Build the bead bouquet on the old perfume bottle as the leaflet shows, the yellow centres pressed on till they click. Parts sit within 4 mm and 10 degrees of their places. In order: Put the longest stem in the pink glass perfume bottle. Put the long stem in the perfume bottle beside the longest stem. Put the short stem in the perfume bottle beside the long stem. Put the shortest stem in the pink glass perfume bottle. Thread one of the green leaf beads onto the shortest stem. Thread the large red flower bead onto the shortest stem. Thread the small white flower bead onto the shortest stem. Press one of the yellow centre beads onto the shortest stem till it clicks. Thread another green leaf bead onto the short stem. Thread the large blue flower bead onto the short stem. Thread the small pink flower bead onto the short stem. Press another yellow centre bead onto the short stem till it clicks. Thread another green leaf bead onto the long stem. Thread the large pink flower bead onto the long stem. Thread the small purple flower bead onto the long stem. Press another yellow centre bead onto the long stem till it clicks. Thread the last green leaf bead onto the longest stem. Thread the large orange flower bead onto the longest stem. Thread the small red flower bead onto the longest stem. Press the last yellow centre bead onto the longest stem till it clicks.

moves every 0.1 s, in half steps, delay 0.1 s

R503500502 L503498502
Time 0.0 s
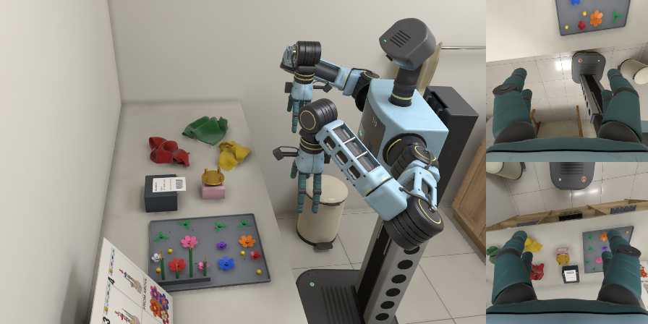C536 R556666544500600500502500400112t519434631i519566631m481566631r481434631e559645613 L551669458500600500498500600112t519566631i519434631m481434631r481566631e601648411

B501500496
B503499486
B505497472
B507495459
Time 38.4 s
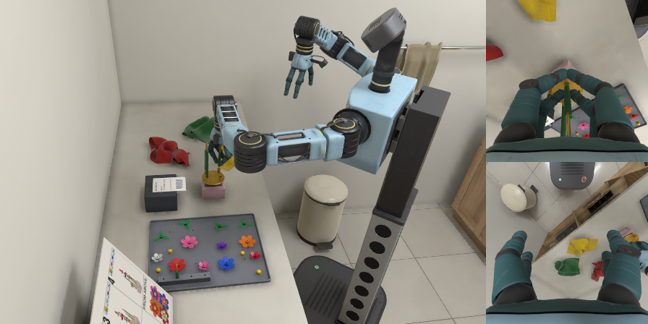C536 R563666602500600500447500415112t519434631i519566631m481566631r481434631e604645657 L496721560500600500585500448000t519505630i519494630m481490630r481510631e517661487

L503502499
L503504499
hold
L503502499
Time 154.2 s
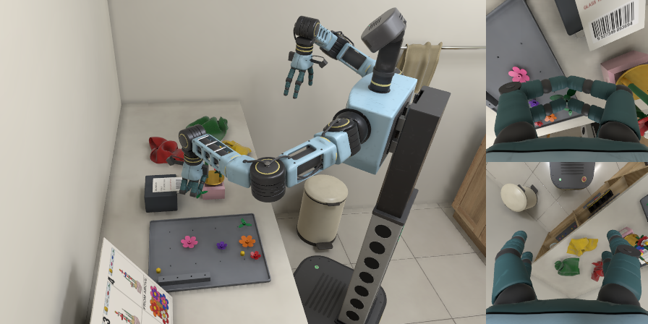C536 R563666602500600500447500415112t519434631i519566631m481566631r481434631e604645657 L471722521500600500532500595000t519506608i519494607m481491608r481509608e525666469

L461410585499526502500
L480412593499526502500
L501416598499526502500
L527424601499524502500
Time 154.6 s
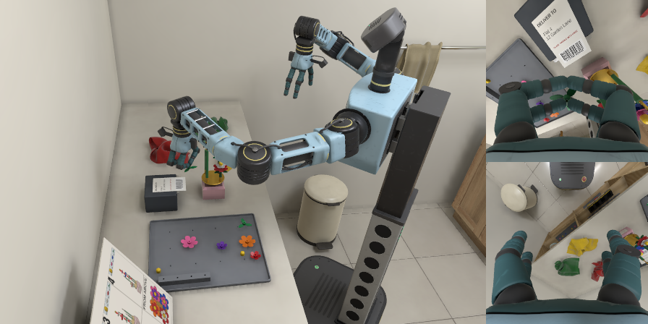C536 R563666602500600500447500415112t519434631i519566631m481566631r481434631e604645657 L464706536501600500547500588000t519506608i519494607m481491608r481509608e518663485

L547440598499522502500
L563462585502518501500
L566484567500512500500
L554498545500506500500
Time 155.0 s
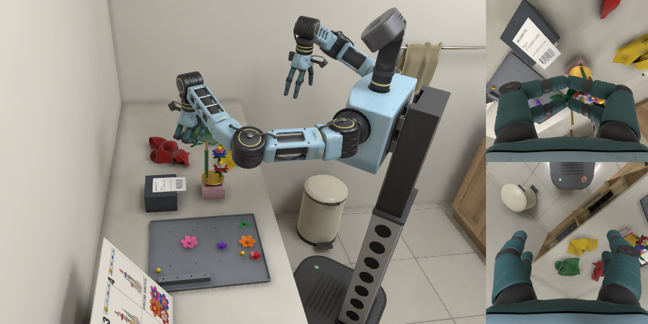C536 R563666602500600500447500415112t519434631i519566631m481566631r481434631e604645657 L472697553500600500558500581000t519506608i519494607m481491608r481509608e516661493

L538506526
hold
hold
hold
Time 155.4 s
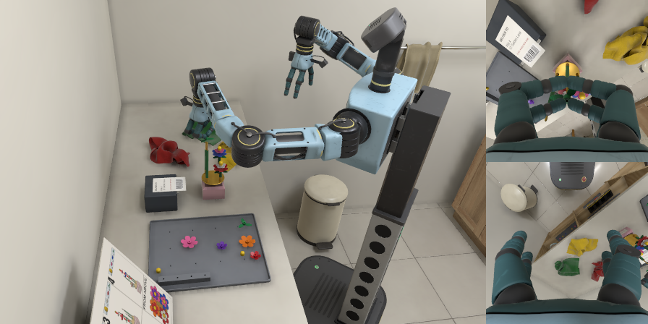C536 R563666602500600500447500415112t519434631i519566631m481566631r481434631e604645657 L478697558500600499560501580000t519506608i519494607m481491609r481509608e516661494

hold
L504500501500504500500
L503502502500516500500
L505504503500528500500
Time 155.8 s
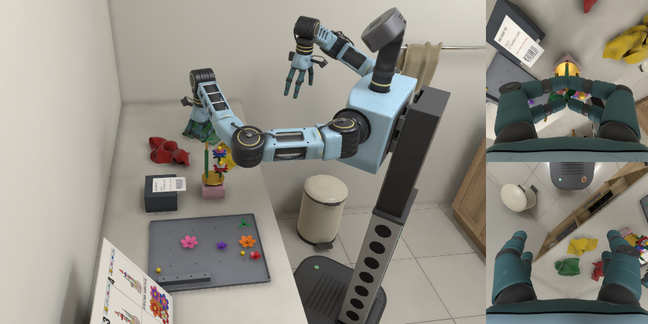C536 R563666602500600500447500415112t519434631i519566631m481566631r481434631e604645657 L478698558500600499562501578000t519506608i519494607m481491609r481509608e516661494

L504506505500534500500
L505508503500532500500
L503510502500520500500
L504512501502510501500
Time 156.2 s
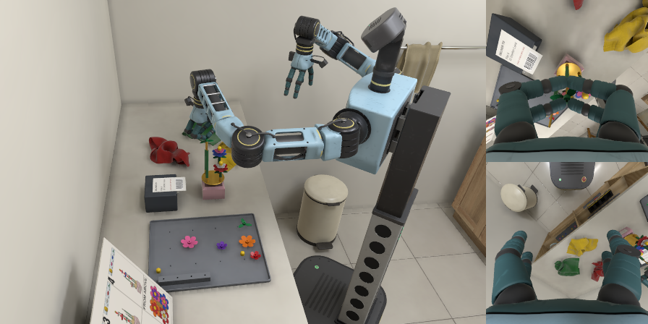C536 R563666602500600500447500415112t519434631i519566631m481566631r481434631e604645657 L478699558500600499576500565000t519506608i519494607m481491609r481509608e516662494

L503512499
L503512499
L503512499
L502512501
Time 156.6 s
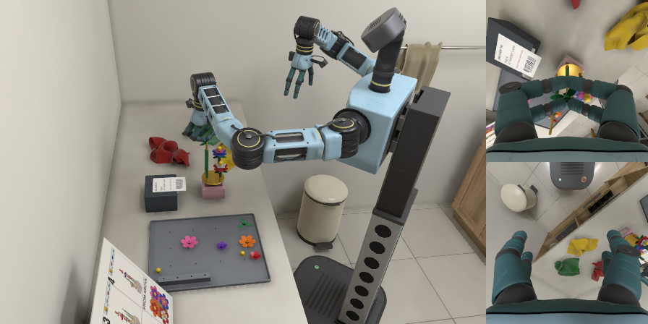C536 R563666602500600500447500415112t519434631i519566631m481566631r481434631e604645657 L478702558500600500577500564000t519506608i519494607m481491609r481509608e516663493

L503512499
L504512501
L504512501
L503512499
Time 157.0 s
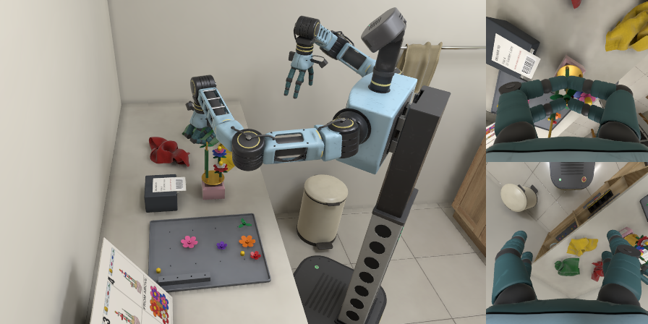C536 R564666602500600500447500415112t519434631i519566631m481566631r481434631e604645657 L478704558500600500576500564000t519506608i519494607m481491609r481509608e516664493

L503514499
L503514499
L502514501
L502514501
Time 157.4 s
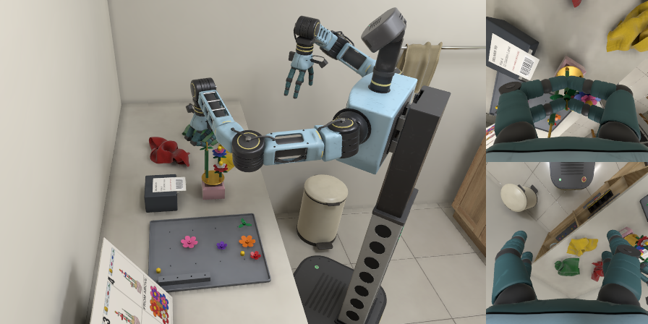C536 R563666602500600500447500415112t519434631i519566631m481566631r481434631e604645657 L478706558500600500576500564000t519506608i519494607m481491609r481509608e516665493

L503514499
hold
L503504499500500500500
hold
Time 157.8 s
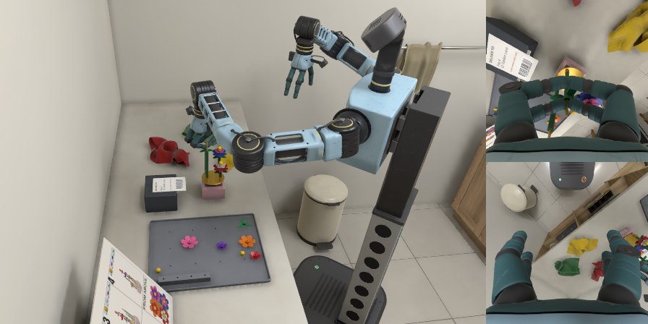C536 R564666602500600500447500415112t519434631i519566631m481566631r481434631e604645657 L478708558500600500576500564000t519506608i519494607m481491608r481509608e516665493

hold
hold
hold
hold
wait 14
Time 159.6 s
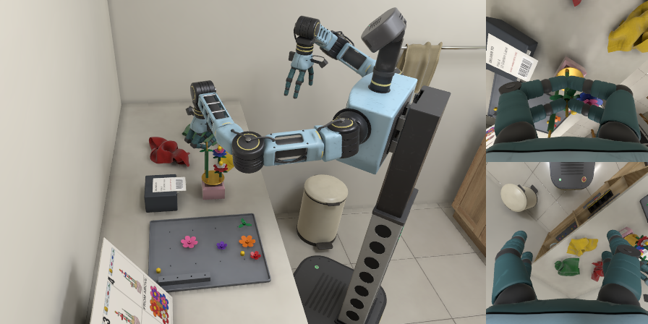C536 R563666602500600500447500415112t519434631i519566631m481566631r481434631e604645657 L478708559500600500577500564000t519506608i519494607m481492608r481509608e516665493

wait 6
L503498499m500505497r500495497
L503496499t500501500i500501499m500502499r500498499
L503484499t500505501i500495501m500497500r500502500
L503470499t500507501i500493501m500495501r500505501
L503456499i500493501m500494501r500505501
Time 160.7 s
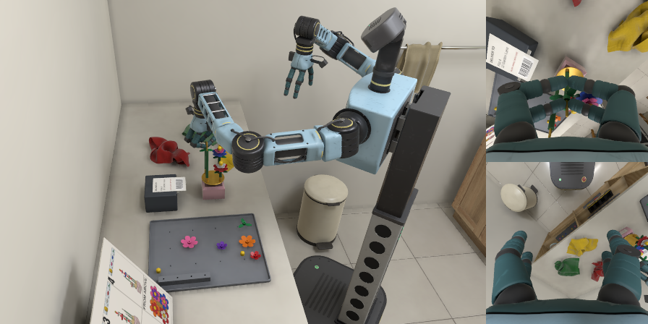C536 R563666602500600500447500415112t519434631i519566631m481566631r481434631e604645657 L478706558500600500576500564003t519510608i519491608m481490608r481510608e516665493

L498452496i500496501m500496501
L481458482
L461474466
L440500442
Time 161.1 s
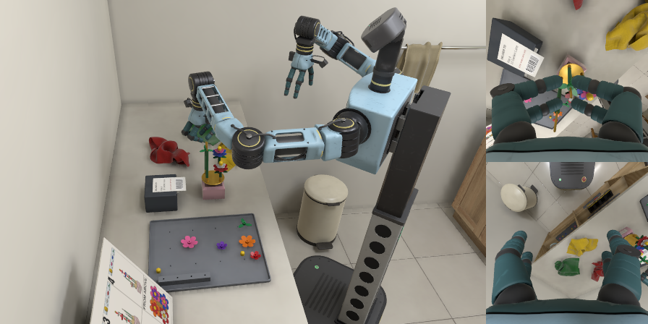C536 R564666602500600500447500415112t519434631i519566631m481566631r481434631e604645657 L475699556500600500577500564010t519513609i519487609m481486609r481514609e516662493

L427524423
L433550407
L447566400
L472576396
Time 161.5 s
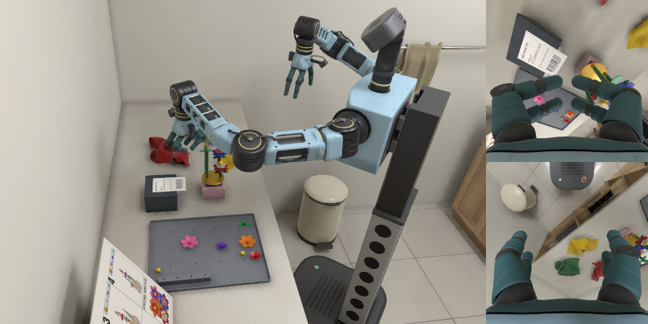C536 R563666602500600500447500415112t519434631i519566631m481566631r481434631e604645657 L463707541501600500577499564010t519513609i519487609m481486609r481514609e517663488

L492578392
L510578390499502502500
L519578392
L525578393
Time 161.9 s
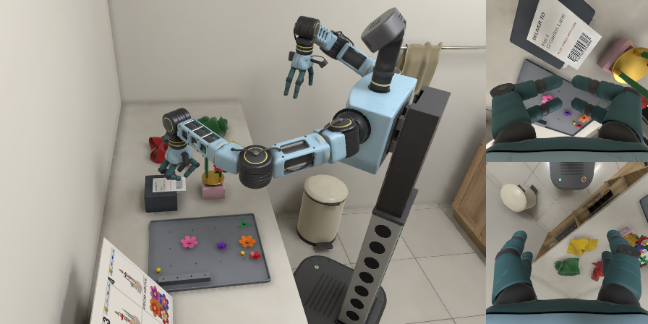C536 R563666602500600500447500415112t519434631i519566631m481566631r481434631e604645657 L462721521500600500577500564010t519513609i519487609m481486609r481514609e523667473

L527580394
L528580396
L528578396
L527570404
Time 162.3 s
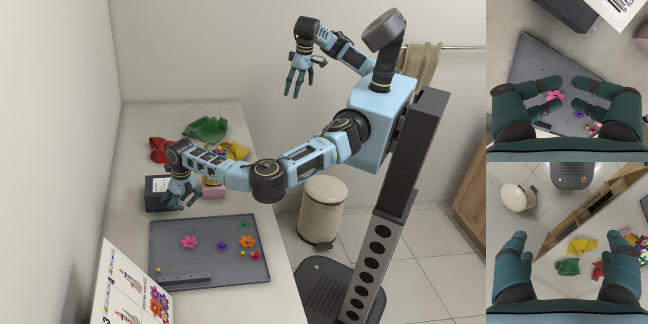C536 R563666602500600500447500415112t519434631i519566631m481566631r481434631e604645657 L467736502500600500577500564010t519513609i519487609m481486609r481514609e531667462

L523560417
L520546439
L513530460
L508514481
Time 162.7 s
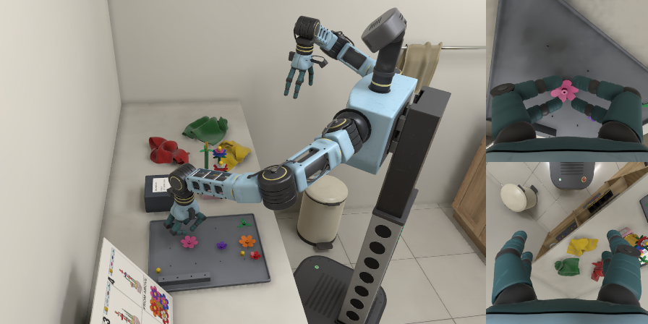C536 R563666602500600500447500415112t519434631i519566631m481566631r481434631e604645657 L470746490500600500577500564010t519513609i519487609m481486609r481514609e535666457

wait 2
L503498499
hold
L503500499
L502516501
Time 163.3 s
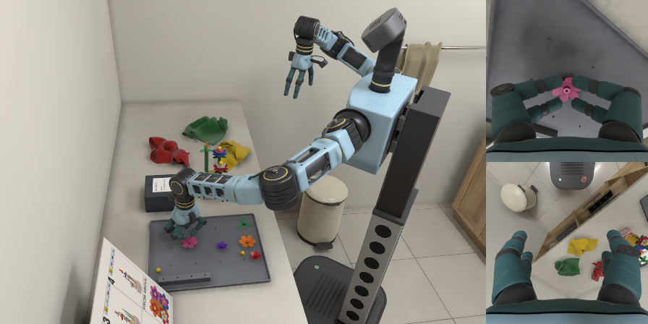C536 R563666602500600500447500415112t519434631i519566631m481566631r481434631e604645657 L470746488500600500577500564010t519513609i519487609m481486609r481514609e535666456

L502532501
L502536501
L503530499
hold
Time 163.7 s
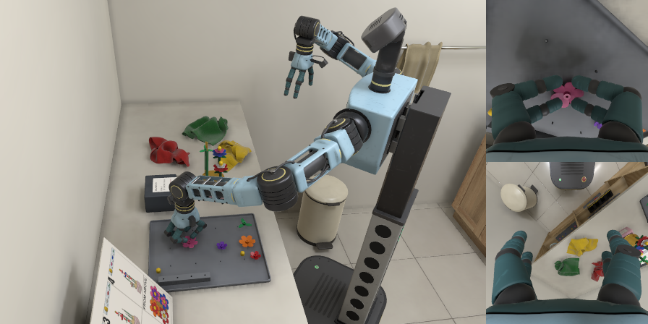C536 R563666602500600500447500415112t519434631i519566631m481566631r481434631e604645657 L470752488500600500577500564010t519513609i519487609m481486609r481514609e534668458

L503506499
hold
Lt500495500i500505500m500504500r500495500
hold
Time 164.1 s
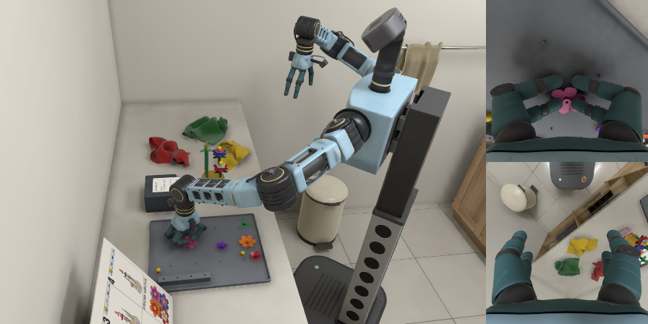C536 R564666602500600500447500415112t519434631i519566631m481566631r481434631e604645657 L470753488500600500577500564010t519513609i519487609m481487608r481513608e534669458

Lt500495500i500505500m500504501
L503498499t500495500i500505500m500499500r500502500
Lt500497500i500503500m500500501r500499500
Lt500500499i500501498m500503498r500497498
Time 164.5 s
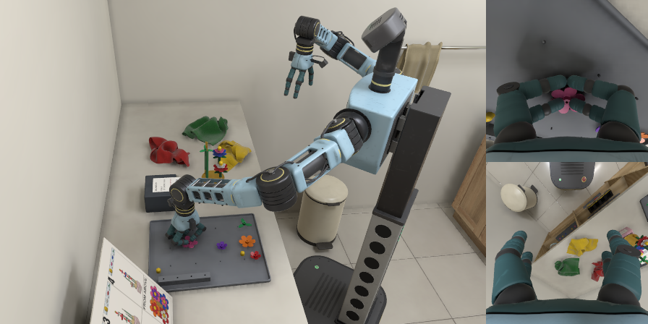C536 R564666602500600500447500415112t519434631i519566631m481566631r481434631e604645657 L470753488500600500577500564000t519507609i519493609m481488609r481512609e534669458

Lt500500498i500502497m500505498r500495498
hold
Lr500496498
Lm500503498
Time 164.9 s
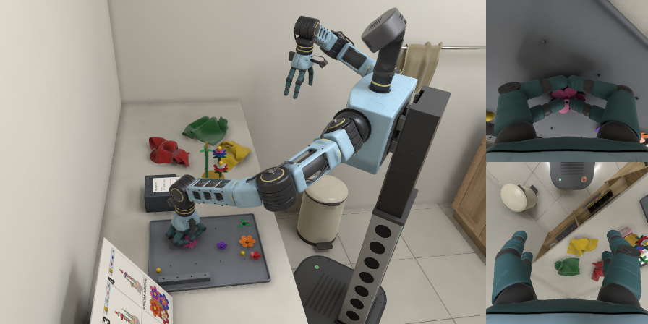C536 R564666602500600500447500415112t519434631i519566631m481566631r481434631e604645657 L470753488500600500577500564000t519507608i519493608m481490608r481510608e534668458

L502498501
L502490501
L502474504
L499450516t500498500i500503499m500503499r500497499
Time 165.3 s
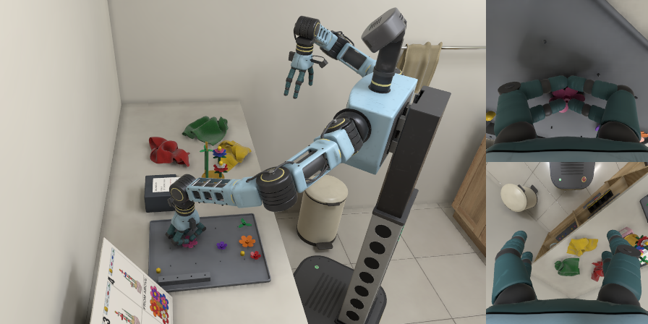C536 R563666602500600500447500415112t519434631i519566631m481566631r481434631e604645657 L470752488500600500577500564000t519507608i519493608m481491608r481509608e534668457

L495430535t500498499i500503498m500504498r500496498
L489418563500504500500t500497499i500504498m500504498r500495498
L482414582500508500500t500497498i500505497m500505497r500494497e470496533
L480416593500512500500m500506496r500494496
